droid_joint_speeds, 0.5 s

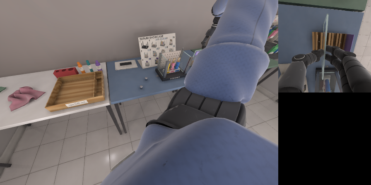R joints -15 123 -60 59 -31 63 -70, 268 -1178 186, -6 3 -100, -86 51 7, 0, tips 0 -11 176, 15 9 178, -15 9 178. Torso joints 640. Base. Head -47 48. Camera 107 -69 593, 46 -48 -75, -73 -69 0

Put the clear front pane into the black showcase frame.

[0.00, 0.16, -0.08, -0.06, 0.00, 0.23, -0.02, 1.00, 0.000, 0.000, 0.000, 0.000, 0.000, 0.000, 0.000, 0.000, 0.000, 0.000, 0.000, 0.000, 0.000, 0.00, 0.00]
